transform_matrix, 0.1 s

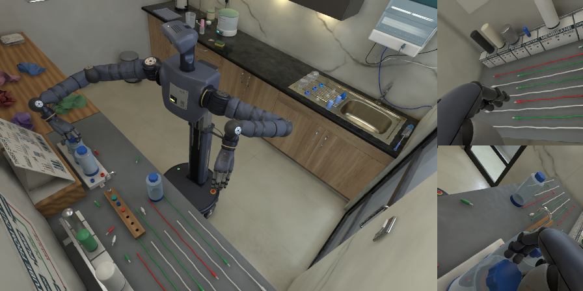R 557 -370 1064, 0 1 -100, -25 97 1, 56, tips 15 11 124, 24 82 126, 6 82 125, -10 40 66, -21 39 60. L 360 429 1211, 0 0 -100, -94 -34 0, 96, tips 15 12 123, 21 -106 124, 4 -106 125, -13 -107 122, -28 -104 102. Base. Camera 915 702 2079, -60 -31 -74, -56 82 11
right matrix: -0.969 -0.247 0.003 0.557 -0.247 0.969 0.013 -0.370 -0.006 0.012 -1.000 1.064; gripper: 0.056; thumb: 0.015 0.011 0.124; index: 0.024 0.082 0.126; middle: 0.006 0.082 0.125; ring: -0.010 0.040 0.066; little: -0.021 0.039 0.060
left matrix: 0.340 -0.940 0.000 0.360 -0.940 -0.340 -0.002 0.429 0.001 0.001 -1.000 1.211; gripper: 0.096; thumb: 0.015 0.012 0.123; index: 0.021 -0.106 0.124; middle: 0.004 -0.106 0.125; ring: -0.013 -0.107 0.122; little: -0.028 -0.104 0.102
base: 0.000 0.000 0.000

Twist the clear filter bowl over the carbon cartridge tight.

right matrix: -0.880 -0.474 -0.001 0.556 -0.474 0.880 0.001 -0.371 0.000 0.002 -1.000 1.064; thumb: 0.015 0.012 0.124; index: 0.024 0.083 0.126; middle: 0.006 0.082 0.126; ring: -0.010 0.040 0.065; little: -0.021 0.039 0.059
left matrix: 0.340 -0.940 0.000 0.359 -0.940 -0.340 -0.002 0.429 0.002 0.000 -1.000 1.211
